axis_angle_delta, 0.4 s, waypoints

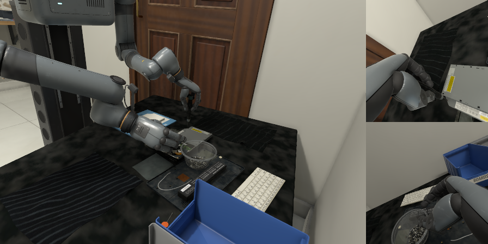R 552 0 627, 30 81 -50, 94 -35 1, 8, tips 17 29 123, 25 63 125, 6 44 75, -13 40 66. L 422 252 614, -3 5 -100, -64 -77 -2, 8, tips 16 -34 123, 25 -58 124, 6 -59 124, -14 -43 56. Base. Camera 883 -468 960, -50 74 -44, 81 59 7

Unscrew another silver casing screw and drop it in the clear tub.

right position: 0.0 0.0 0.0; gripper: 0.8; thumb: -0.1 0.1 0.1; index: 0.0 0.0 0.0; middle: 0.0 0.0 0.0; ring: 0.0 0.0 0.0
left position: 0.1 -0.2 0.4; rotation: -0.02 0.05 -1.00 42.2; gripper: 0.0; thumb: 0.5 -3.5 -1.7; index: -0.1 1.9 -0.9; middle: 0.0 1.9 -1.1; ring: 0.0 0.0 0.0
base: 0.0 0.0 0.0
